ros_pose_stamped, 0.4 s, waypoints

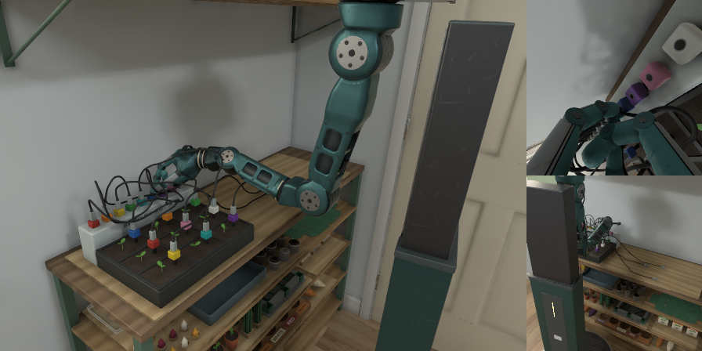R 611 45 1001, 69 39 -62, -72 22 -66, 13, tips 0 -2 150, -19 -11 99, -18 11 152. Base. Camera -101 779 1476, 41 -82 -41, -89 -46 3
pose: {position: {x: 0.6115, y: 0.0448, z: 1.0006}, orientation: {x: -0.616, y: 0.654, z: -0.104, w: 0.426}}
gripper: {position: 0.0132}
thumb: {thumb_x: 0.0000, thumb_y: -0.0022, thumb_z: 0.1504}
index: {index_x: -0.0185, index_y: -0.0107, index_z: 0.0991}
middle: {middle_x: -0.0184, middle_y: 0.0106, middle_z: 0.1524}
base: {forward: 0.0000, left: 0.0000, turn_left: 0.000}

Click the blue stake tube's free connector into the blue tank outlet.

pose: {position: {x: 0.6115, y: 0.0460, z: 0.9895}, orientation: {x: -0.620, y: 0.656, z: -0.101, w: 0.420}}
thumb: {thumb_x: 0.0000, thumb_y: 0.0136, thumb_z: 0.1390}
index: {index_x: -0.0186, index_y: -0.0103, index_z: 0.0990}
middle: {middle_x: 0.0089, middle_y: -0.0034, middle_z: 0.1360}
base: {forward: -0.0001, left: 0.0000, turn_left: 0.000}
